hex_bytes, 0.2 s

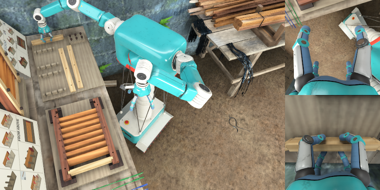R -675 1212 1388, 0 100 -1, -92 1 38, 50, tips 0 -32 123, 32 0 123, 0 32 123, -32 0 123. L 45 910 631, 0 100 0, -79 0 61, 126, tips 0 73 123, 73 0 123, 0 -73 123, -73 0 123. Base. Camera 1253, 5 81 58, 100 -6 0

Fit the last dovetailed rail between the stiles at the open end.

8058038038008008009A0800800800800800800800800800800800800800800800800800800000800800800800800800800800800800800800800800800
